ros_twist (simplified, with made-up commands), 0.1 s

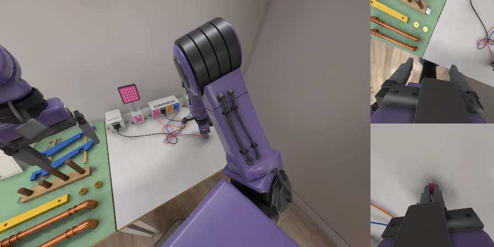R 355 -431 844, -16 -20 -97, -79 61 0, 11. L 422 40 1117, 0 0 -100, 0 -100 0, 94. Base. Head -42 46. Camera 111 -56 1380, 52 -47 -72, -67 -74 0

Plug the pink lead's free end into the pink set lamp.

right_twist: {linear: {x: 0.182, y: 0.177, z: 0.091}, angular: {x: 0.00, y: -0.01, z: 1.31}}
right_gripper: {position: 0.000}
left_twist: {linear: {x: 0.000, y: 0.000, z: 0.000}, angular: {x: 0.00, y: 0.00, z: 0.00}}
left_gripper: {position: 0.094}
cmd_vel: {linear: {x: 0.000, y: 0.000}, angular: {z: 0.00}}
head: {pan: 0.00, tilt: 0.00}
